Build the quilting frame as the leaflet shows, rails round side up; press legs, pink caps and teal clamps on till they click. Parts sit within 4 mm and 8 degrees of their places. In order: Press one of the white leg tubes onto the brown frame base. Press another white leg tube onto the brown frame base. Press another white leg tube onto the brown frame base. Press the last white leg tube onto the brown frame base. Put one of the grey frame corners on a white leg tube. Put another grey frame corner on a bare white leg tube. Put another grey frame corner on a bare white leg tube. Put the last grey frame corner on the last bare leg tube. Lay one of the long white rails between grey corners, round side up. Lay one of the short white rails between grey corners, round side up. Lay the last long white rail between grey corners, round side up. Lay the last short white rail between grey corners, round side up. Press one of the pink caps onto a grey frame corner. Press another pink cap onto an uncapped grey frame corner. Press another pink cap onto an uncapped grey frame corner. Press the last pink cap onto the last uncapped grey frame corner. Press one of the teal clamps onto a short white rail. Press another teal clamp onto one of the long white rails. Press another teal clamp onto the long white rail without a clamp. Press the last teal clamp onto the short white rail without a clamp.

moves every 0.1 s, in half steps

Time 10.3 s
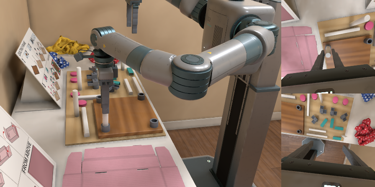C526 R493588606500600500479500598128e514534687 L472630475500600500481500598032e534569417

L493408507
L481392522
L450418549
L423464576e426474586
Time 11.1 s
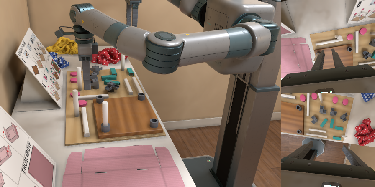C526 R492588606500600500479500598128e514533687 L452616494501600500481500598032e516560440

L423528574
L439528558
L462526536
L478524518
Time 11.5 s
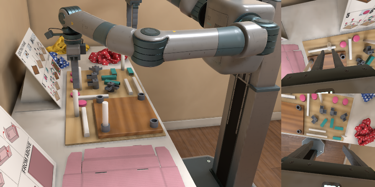C526 R493588606500600500479500598128e514533687 L440621505501600500481500598032e509562455

L491516507
hold
hold
hold
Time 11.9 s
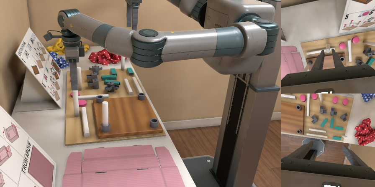C526 R493588606500600500479500598128e514533687 L439623506500600500481500598032e508563457

L502514496
L502528496
L502544496
L502546498
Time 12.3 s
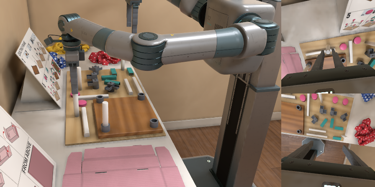C526 R493588606500600500479500598128e514533687 L439628506500600500481500598032e508566456

L502542498
L502534498
L502524498
L502516498
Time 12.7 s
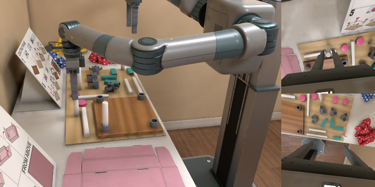C526 R493588606500600500479500598128e514533687 L438634506500600500481500598032e508570456

hold
hold
hold
L504498498500500500468
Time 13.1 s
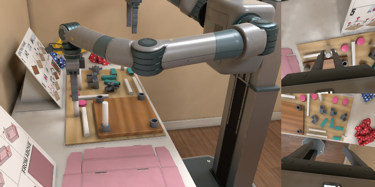C526 R493588606500600500479500598128e514533687 L438635506500600500481500598032e508571456

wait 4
L502498498
hold
hold
L506474499
L517448496
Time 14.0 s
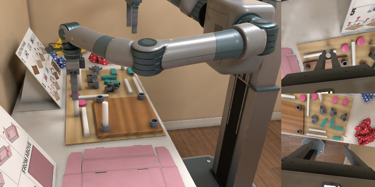C526 R493588606500600500479500598128e514533687 L439634506500600500481500598020e508570456

L550426487e515464457
L587422478e530466427
L623438465e548474399
L641458459
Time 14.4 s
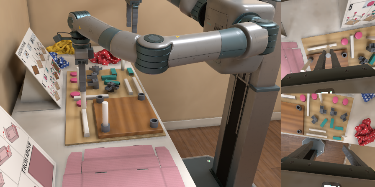C526 R493588606500600500479500598128e514533687 L450622503499600500481500598020e513564445

L652480457
L654490459
L654496459
L656496459
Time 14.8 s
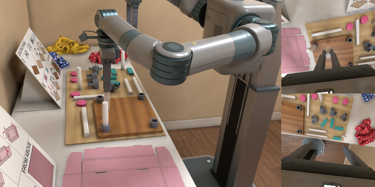C526 R493588606500600500479500598128e514534687 L475620496498600500481500598020e524565427

L656496459
L654496459
L647500462e572500432
L635502465
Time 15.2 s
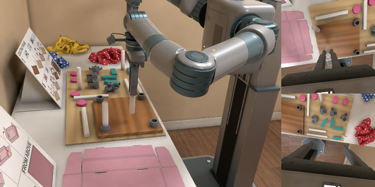C526 R493588606500600500479500598128e514534687 L497620490498600500481500598020e537566414

L616506471
L593508476
L564510483
L541512491
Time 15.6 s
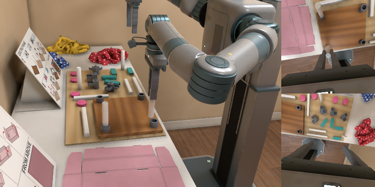C526 R493588606500600500479500598128e514533687 L515621485499600500481500598020e546566407

L523510494
hold
hold
L502498500
hold
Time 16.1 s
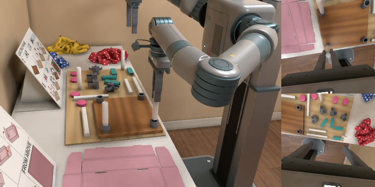C526 R493588606500600500479500598128e514533687 L519622484500600500481500598020e547567405

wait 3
L502502500
L500506500
L500510500
L500512500
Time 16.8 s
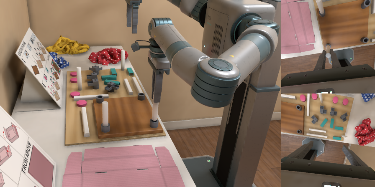C526 R493588606500600500479500598128e514533687 L519623484500600500481500598020e547568406

L502514500
L502514500
L502512500
L502512500
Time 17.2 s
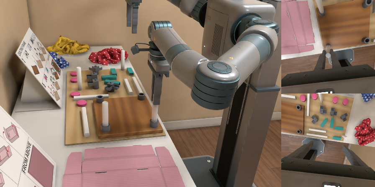C526 R493588606500600500479500598128e514533687 L518626484500600500481500598020e547569406

L502512500
L502514500
L502514500
L502514500
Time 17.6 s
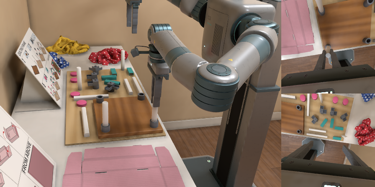C526 R493588606500600500479500598128e514533687 L518628485500600500481500598020e548571406

L502512500
L502512500
L502512498
L502514500
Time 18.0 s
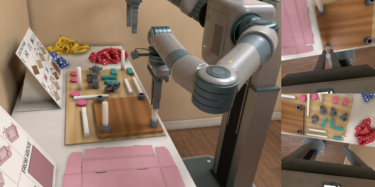C526 R493588606500600500479500598128e514533687 L518630485500600500481500598020e548572406

L502518498
L502520498
L500498498
hold
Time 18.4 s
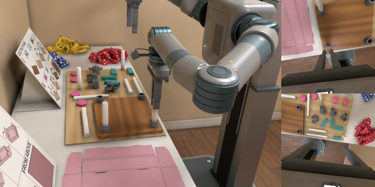C526 R493588606500600500479500598128e514533687 L518630485500600500481500598020e548572406

hold
L502498500
hold
hold
L502498500500500500511
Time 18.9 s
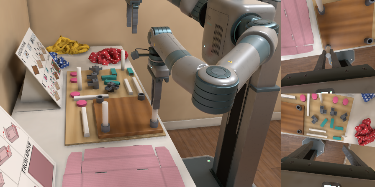C526 R493588606500600500479500598128e514533687 L518630485500600500481500598020e548572406

hold
hold
hold
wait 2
R496514516 L502474500
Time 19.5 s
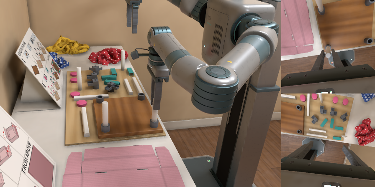C526 R493588606500600500479500598128e514533687 L518630485500600500481500598031e548572406

R490534537500500500460 L502446498
R481562564500502500460 L504404496
R474580586500502500460 L511382491
R469592599 L532390463
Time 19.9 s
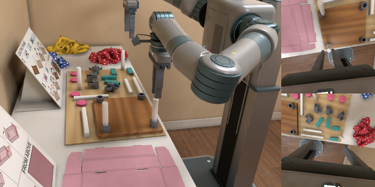C526 R489598616501600500479501598119e518541693 L519615484500600500481500598031e547565405

R466596603500502502500e564564557 L558418430
R469594595502502502460 L580454398
R473586583502502502460 L592478383500498500500
R478576570502502502468 L594492378
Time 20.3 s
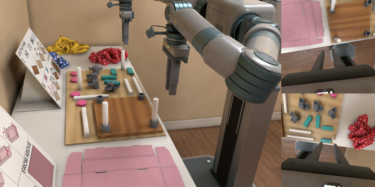C526 R483614632501600500480501598034e529551702 L532607468499600500481500598031e566559395

R482564556 L594496378
R488548539 L594496380
R494532521 L594496382
R499516510 L589498387
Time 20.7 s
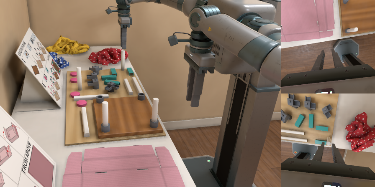C526 R481622639501600500481500598032e534556705 L547606447499600500481499598031e599559387

L584498395
R500500500 L570498411
L558496428
L540498450
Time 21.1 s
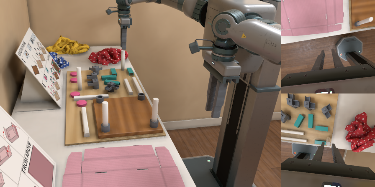C526 R481623639500600500481500598032e534556706 L558606433499600501481499598031e626559387

L526498467
L514498483
L507498493
hold
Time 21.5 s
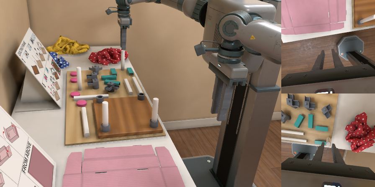C526 R481623639500600500481500598032e534556705 L561606429500600500481500598031e633558389

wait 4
R504496500
L502500502
hold
hold
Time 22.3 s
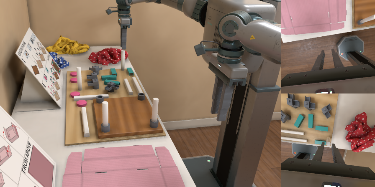C526 R481622639500600500481500598032e534556706 L561606430500600500481500598031e633558389

hold
R500514502
R498532504500502502500 L502498500
R500546504
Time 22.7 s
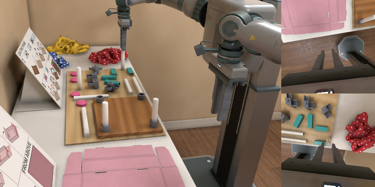C526 R481624639500600500481500598032e534556706 L561606429500600500481500598031e633558389

R500550504
R502544500
R502538500
R502526500
